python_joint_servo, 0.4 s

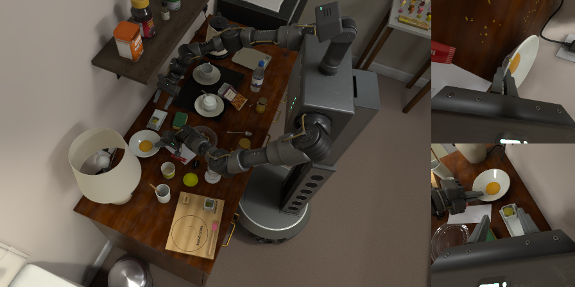R joints 69 16 -91 42 -33 22 -126, 727 -96 147, 31 67 -68, 91 -42 0, 60. L joints 47 5 -83 51 5 -50 -6, 703 85 34, 76 9 -64, 64 8 77, 4. Torso joints 841. Base. Camera 342 865 1458, 4 -51 -86, -98 -18 6
right.servo_j([1.208, 0.281, -1.596, 0.734, -0.581, 0.387, -2.196])
right.gripper.move(0.060)
left.servo_j([0.816, 0.088, -1.453, 0.883, 0.086, -0.878, -0.100])
left.gripper.move(0.004)
torso.move(0.841)
base.move(0.000, 0.000, 0.000)

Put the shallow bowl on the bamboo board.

right.servo_j([1.208, 0.285, -1.595, 0.741, -0.581, 0.382, -2.195])
left.servo_j([0.830, 0.139, -1.420, 1.019, 0.057, -0.966, -0.115])
left.gripper.move(0.000)
